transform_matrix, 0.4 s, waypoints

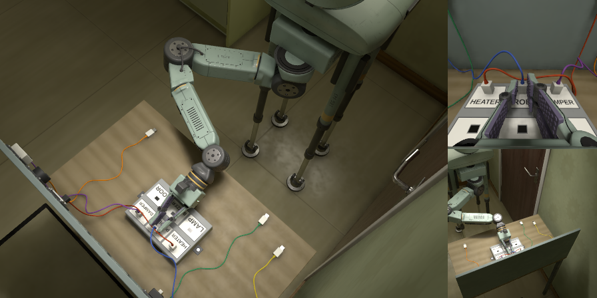R 838 -10 67, 94 -7 -34, -7 -100 1, 17. Camera 1004 316 1250, -35 -25 -90, -63 77 3
matrix: 0.341 -0.073 0.937 0.838 -0.020 -0.997 -0.070 -0.010 0.940 0.005 -0.342 0.067; gripper: 0.017

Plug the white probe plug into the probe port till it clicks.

matrix: 0.339 -0.073 0.938 0.839 -0.020 -0.997 -0.070 -0.010 0.940 0.005 -0.340 0.068; gripper: 0.028
